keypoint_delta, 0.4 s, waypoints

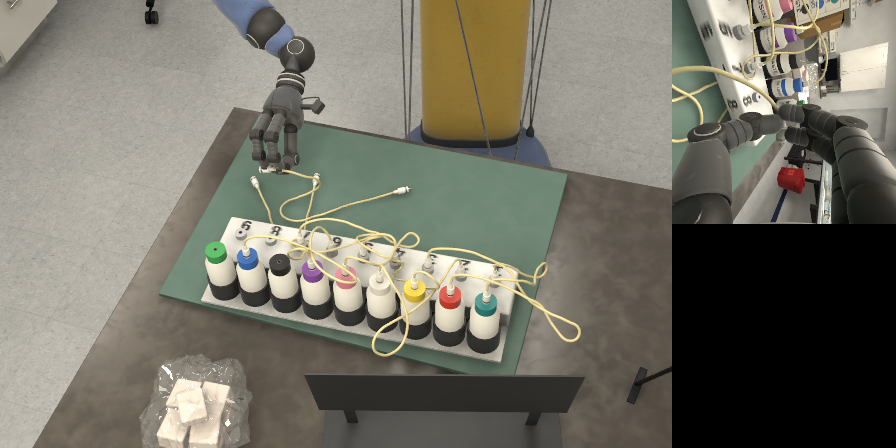R -242 1373 1300, -21 36 -91, -34 -90 -28, 0, tips 0 -13 159, 15 3 161, -15 12 160. Base. Camera 1548, -6 77 64, 100 8 0

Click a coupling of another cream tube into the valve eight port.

R497524481504463486490471496t500514492i500490492m500488493 B500500500
